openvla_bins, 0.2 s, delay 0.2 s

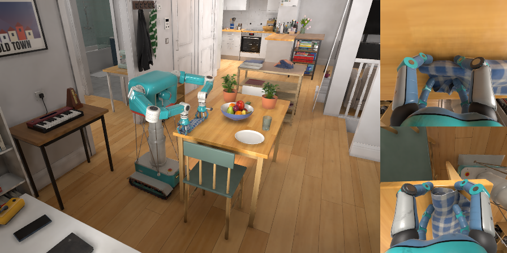R -43 44 1939, 0 89 45, -27 -43 86, 58, tips 0 -35 123, 36 0 123, 0 36 123, -36 0 123. L 104 -71 2162, 0 89 45, 29 43 -86, 57, tips 0 35 123, 36 0 123, 0 -36 123, -37 0 123. Base. Camera 931, -1 -89 -45

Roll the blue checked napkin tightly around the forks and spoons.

129 127 129 128 128 128 87 128 130 128 126 128 128 128 126 128 130 128 128 127 128 127 128 128 128 87 128 126 128 126 128 128 128 130 128 130 128 129 128 128 128
